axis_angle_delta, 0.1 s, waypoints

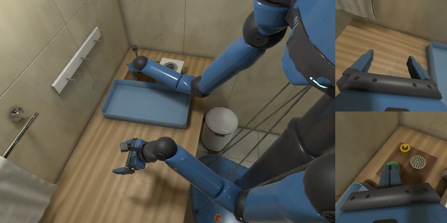R 557 -613 879, 33 -67 -66, -90 -44 0, 6. L 549 -1 980, 77 -14 -62, -17 -99 0, 94. Base. Camera 355 283 1700, 1 -56 -83, -100 3 -4

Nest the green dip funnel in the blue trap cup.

right position: -0.1 0.0 -0.2; rotation: -0.90 -0.41 0.17 1.4; gripper: 0.5
left position: -0.1 0.0 0.1
base: 0.0 0.0 0.0
